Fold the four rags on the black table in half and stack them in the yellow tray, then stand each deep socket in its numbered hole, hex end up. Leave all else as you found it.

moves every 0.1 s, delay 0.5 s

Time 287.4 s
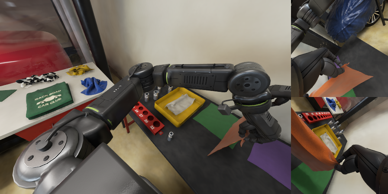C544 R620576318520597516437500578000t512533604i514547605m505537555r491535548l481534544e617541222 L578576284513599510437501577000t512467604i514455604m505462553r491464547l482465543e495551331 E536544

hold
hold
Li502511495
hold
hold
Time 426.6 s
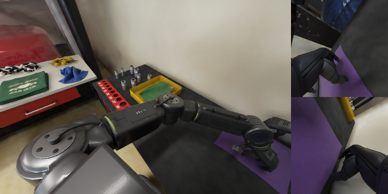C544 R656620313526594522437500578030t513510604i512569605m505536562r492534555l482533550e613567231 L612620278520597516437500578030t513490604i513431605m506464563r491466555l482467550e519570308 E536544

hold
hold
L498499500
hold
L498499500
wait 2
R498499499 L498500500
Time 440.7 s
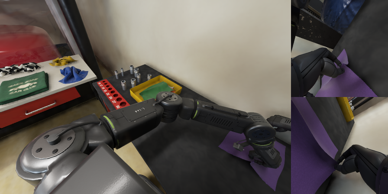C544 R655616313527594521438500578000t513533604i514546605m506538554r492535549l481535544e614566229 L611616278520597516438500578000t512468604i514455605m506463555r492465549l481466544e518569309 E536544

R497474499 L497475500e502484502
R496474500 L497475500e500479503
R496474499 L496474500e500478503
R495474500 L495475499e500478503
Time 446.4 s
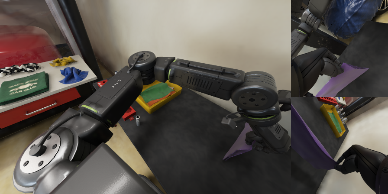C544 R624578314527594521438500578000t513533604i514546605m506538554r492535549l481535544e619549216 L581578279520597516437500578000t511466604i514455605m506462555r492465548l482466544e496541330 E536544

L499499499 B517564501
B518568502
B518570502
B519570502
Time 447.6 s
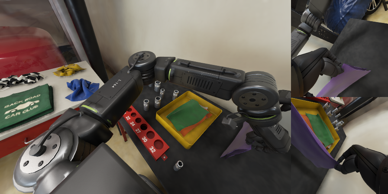C544 R624578314527594521438500578000t513533604i514546605m506538554r492535549l481535544e619549215 L581578278520597516437500578000t511466604i514455605m506462555r492465548l482466544e496541329 E536544

B505518500
B503508500
hold
hold
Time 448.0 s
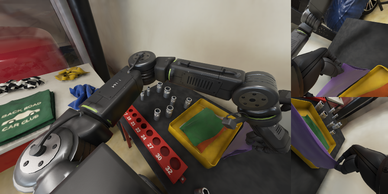C544 R625578313527594521438501578000t513533604i514546605m506538554r492535549l481535544e620549215 L581578278520597516437500578000t511466604i514455605m506462555r492465548l482466544e497541328 E536544

hold
hold
hold
hold
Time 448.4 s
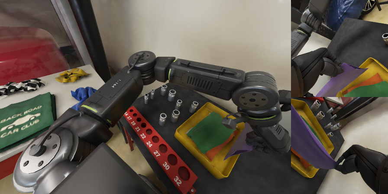C544 R625578313527594521438501578000t513533604i514546605m506538554r492535549l481535544e620549214 L581578278520597516437500578000t511466604i514455605m506462555r492465548l482466544e497541328 E536544

hold
hold
hold
hold
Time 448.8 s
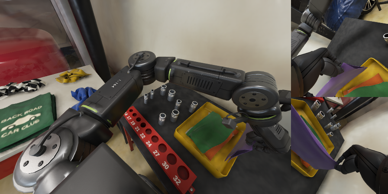C544 R624578314527594521438500578000t513533604i514546605m506538554r492535549l481535544e619549215 L581578278520597516437500578000t511466604i514455605m506462555r492465548l482466544e496541329 E536544

hold
hold
R499500500 L499501500
R499501500 L498503501
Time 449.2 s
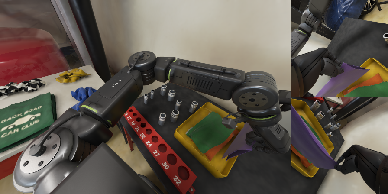C544 R624578314527594521438500578000t513533604i514546605m506538554r492535549l481535544e619549215 L581578278520597516437500578000t511466604i514455605m506462555r492465548l482466544e496541329 E536544

R500503500500501500500 L498506502500501500500
R500504500 L498508504
R499506501 L497511504500502499500
R498508503 L496513505
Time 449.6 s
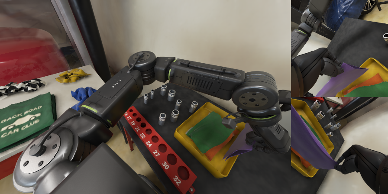C544 R624578314527594521438500578000t513533604i514546605m506538554r492535549l481535544e619549215 L581578278520597516437500578000t511466604i514455605m506462555r492465548l482466544e496541329 E536544

R496509504 L495514505
R495510505 L495515506
R494511506 L494515506
R493511506 L494515506
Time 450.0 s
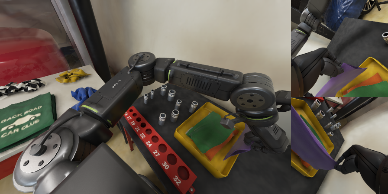C544 R625579314527594521438500578000t513533604i514546605m506538554r492535549l481535544e619549215 L581580279520597516438500578000t511466604i514455605m506462555r492465548l482466544e496542330 E536544

R493511507 L493514507
R492510507 L493513507
R492510508 L492513508
R491510508 L491512508
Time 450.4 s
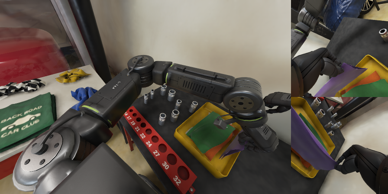C544 R624582315527594521438500579000t513533604i514546605m506538554r492535549l481535544e619550216 L580584281521596516439501579000t511466604i514455605m506462555r492465548l482466544e495545331 E536544

R491511509 L491512509
R491511509 L491511509
R492511509 L491511510
R491510509 L491512509
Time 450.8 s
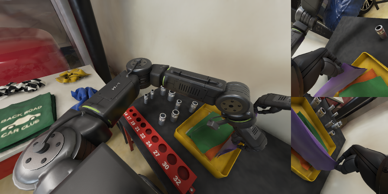C544 R623586317527594521438500579000t513533604i514546605m506538554r492535549l481535544e619552218 L579589283521596516439501579000t511466604i514455605m506462555r492465548l482466544e492548332 E536544

R491510510 L491512509
R491510510 L491512509e491506504
R491511509 L491511510e491504504
R491511509 L491511510
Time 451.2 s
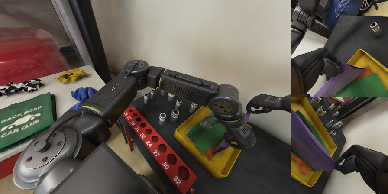C544 R620589320527594521438500579000t513533604i514546605m506538554r492535549l481535544e618553220 L576593285521596516439501579000t511466604i514455605m506462555r492465548l482466544e489550334 E536544

R491511509 L491511510
R491510509 L491511509
R491511509 L491511510
R491511509 L491511510
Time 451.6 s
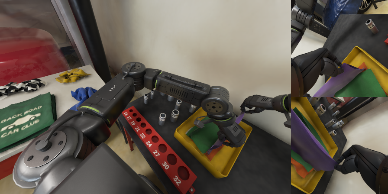C544 R618593323527594521438500579000t513533604i514546605m506538554r492535549l481535544e618555223 L574597288521596516439501579000t511466604i514455605m506462555r492465548l482466544e486553335 E536544

R491511509 L491511509
R491511510e495503511 L491512509
R491510510e495503511 L491511509
R492511509e495503512 L491511509
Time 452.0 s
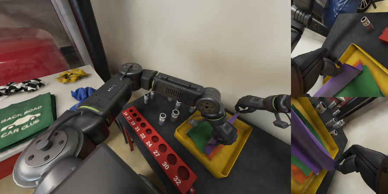C544 R616596325527594521438500579000t513533604i514546605m506538554r492535549l481535544e617556226 L572600291521596516439501579000t511466604i514455605m506462555r492465548l482466544e483554336 E536544

R491511509e495505512 L491511510
R492511509e495505511 L491511510
R492511509 L492512510
R491510509 L492511509
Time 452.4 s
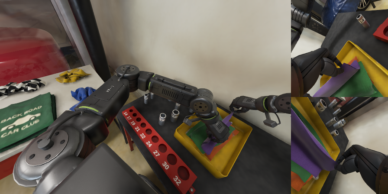C544 R613600328527594521438500579000t513533604i514546605m506538554r492535549l481535544e616558229 L569604294521596516439501579000t511466604i514455605m506462555r492465548l482466544e479557337 E536544

R491510509 L492511509
R491511509 L491511509
R491511509 L491512510
R492511509 L491511510
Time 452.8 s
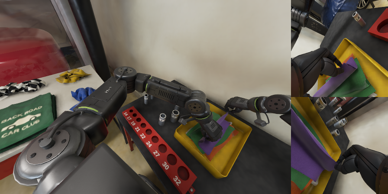C544 R611604332527594521438500579000t513533604i514546605m506538554r492535549l481535544e614559232 L567608298521596516439501579000t511466604i514455605m506462555r492465548l482466544e476559338 E536544

R492511509 L491511509
R492511509 L491511509
R491511509 L492511509
R491511509 L492511509
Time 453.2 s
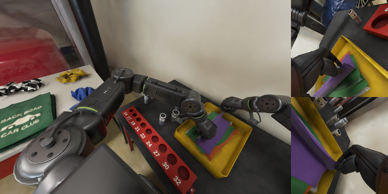C544 R608607335527594521438500579000t513533604i514546605m506538554r492535549l481535544e613560235 L564611301521596516439501579000t511466604i514455605m506462555r492465548l482466544e473561338 E536544

R492510508 L492510509
R493508507 L493509507
R494506505 L494507506
R496505504 L496505504
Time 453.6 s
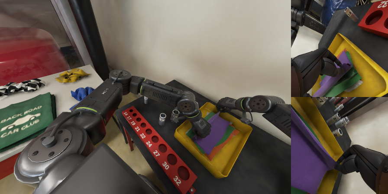C544 R606611338527594521438500579000t513533604i514546605m506538554r492535549l481535544e611562238 L562615304521596516439501579000t511466604i514455605m506462555r492465548l482466544e470563339 E536544

hold
hold
L499500500
hold
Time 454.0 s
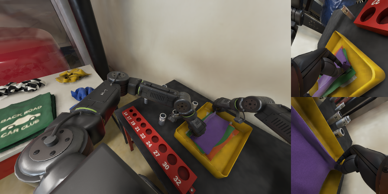C544 R604615341527594521438500579000t513533604i514546605m506538554r492535549l481535544e609564241 L559618307521596516439501579000t511466604i514455605m506462555r492465548l482466544e467565339 E536544

hold
hold
hold
R500500498 L500500498
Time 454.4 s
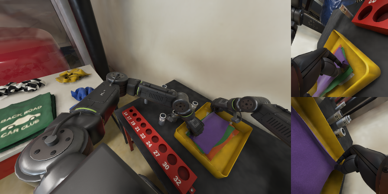C544 R603616342527594521438500579000t513533604i514546605m506538554r492535549l481535544e608565242 L559620308521596516439501579000t511466604i514455605m506462555r492465548l482466544e466566339 E536544

hold
hold
R500499499
hold
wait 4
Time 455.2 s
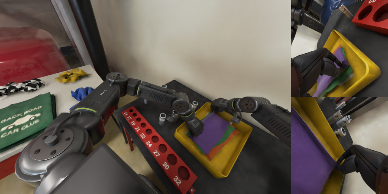C544 R603616342527594521438500579000t513533604i514546605m506538554r492535549l481535544e608565242 L559620308521596516439501579000t511466604i514455605m506462555r492465548l482466544e466566339 E536544

R499499500 L499499500
R498499501 L498499501
Rt500502499i500497499m500500502r500500502l501499502 L498500502t502496499i500503499m500501502r500500502l500500501
R497499501t500498500i499501500m500499505r500498503l500499503 L497500502t502500500i499500500m500501504r500501504l501502503
R497499501t500490501i499509501m500499504r500499505l500499504 L497500502t502509500i499492500m500500505r500501503l500501504
R497499502t500495501i499505501m500498504l500499502 Lt502503500i499497500r500502503
Rt500491500i499509500m500499503r500500503l500500501 L498499501t501508500i499492500m500499503r500501503l500500502
R498499501t500492500i499508500l500500501 Lt500510500i499490500
Rr500500502 Ll500500501
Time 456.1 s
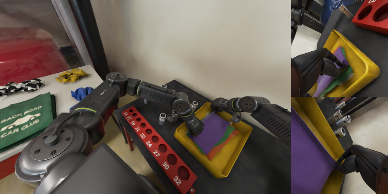C544 R603616343527594521438500579000t513533604i514546605m506538555r492535549l482535544e608565243 L558620309521596516439501579000t511467604i514455605m506463555r492465549l482466544e466566339 E536544

Rm499501501l501500501 Lt500506500i500494500m500501501r500500501l500500501
Ri500502500l501500501 Ll500500501
Lr500499501
Rl500500501 Ll500500501
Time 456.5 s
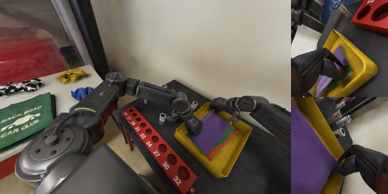C544 R602616343527594521438500579005t513526605i513552606m506536560r492534554l482533548e607565243 L558620309521596516439501579003t512472604i513450605m506463560r492467553l482467548e465566339 E536544

hold
hold
R499497499 L499497500
R499494499 L499494500
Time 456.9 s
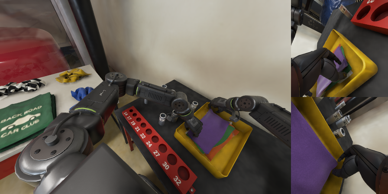C544 R602616343527594521438500579016t513519605i513560605m505537562r492534556l482533549e607565244 L558620309521596516439501579017t512481604i513441605m506463562r492466555l482467549e465566339 E536544

R499489499 L499489500
R498485499500501500500 L499485499500500501500
R498481498 L499481499
R498478498 L499477500
R499476497 L499475500
R499475497t500498500i500501500 L499474500t500501500i500498500
R499475495 L499474500
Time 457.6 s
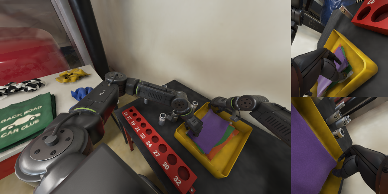C544 R602615344527594521438500579016t512519605i513560605m505537562r492534556l482533550e607564244 L558619310521596516439501579017t512481604i513440605m506463562r492466555l482467550e465565339 E536544

R499475495t500498500i500502500 L499475499t500503500i500497500
R499476494t500498500i500502500 L500474499
R499476494t500498500i500502500 L500474499t500503500i500498500
R500475493t500497500i500503500 L500474499i500498500
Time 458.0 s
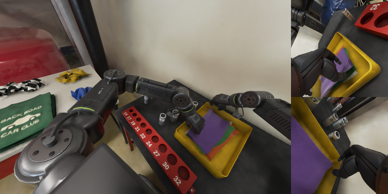C544 R602610343527594521439500579016t512519605i513560605m505537562r492534556l482533550e608561243 L557613310520597516439500579017t512481604i513440605m506463562r492466555l482467550e464562339 E536544

R500476493i500502500 L500474499t500503500i500498500
R500478493t500497500i500502500 L499477499
R500480494i500502500 L499480499i500498500
R499484495 L499483500i500499500
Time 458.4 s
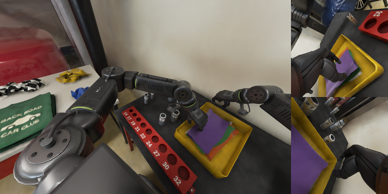C544 R602601342527594521439500579019t512517605i513562605m505537562r492534556l482533550e609558242 L557605310520597516438500579020t512483604i513438605m506463562r492466555l482467550e464559340 E536544

R499488496 L500487500
R500492497 L500492499
hold
hold
